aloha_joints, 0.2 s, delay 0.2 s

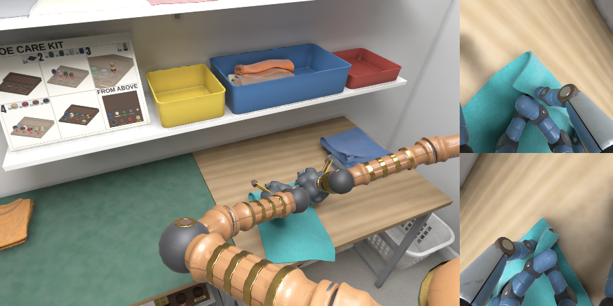R joints 31 77 -115 101 25 -64 -83, 789 -55 33, 67 4 -74, -74 2 -67, 3, tips 0 -9 178, 139 0 161, 0 14 177, 22 0 138. L joints 38 74 -115 106 21 -63 -89, 773 92 32, 68 -7 -73, 73 -1 68, 2, tips 0 9 177, 140 0 161, 0 -12 177, 23 0 138. Torso joints 347. Base. Camera 85 512 920, 72 -27 -64, -35 -94 1
[0.664, 1.298, -2.003, 1.846, 0.365, -1.095, -1.545, 0.01, 0.000, 0.009, 0.177, 0.140, 0.000, 0.161, 0.000, -0.012, 0.177, 0.023, 0.000, 0.138, 0.533, 1.341, -2.006, 1.766, 0.433, -1.118, -1.455, 0.01, 0.000, -0.009, 0.178, 0.139, 0.000, 0.161, 0.000, 0.014, 0.177, 0.022, 0.000, 0.138, 0.347, 0.000, 0.000, 0.000]

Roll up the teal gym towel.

[0.630, 1.327, -1.980, 1.777, 0.478, -1.047, -1.606, 0.00, 0.000, -0.005, 0.169, 0.140, 0.000, 0.161, 0.000, 0.001, 0.169, 0.023, 0.000, 0.138, 0.521, 1.356, -1.991, 1.730, 0.507, -1.091, -1.497, 0.00, 0.000, 0.005, 0.169, 0.140, 0.000, 0.160, 0.000, -0.001, 0.170, 0.022, 0.000, 0.138, 0.347, 0.000, 0.000, 0.000]
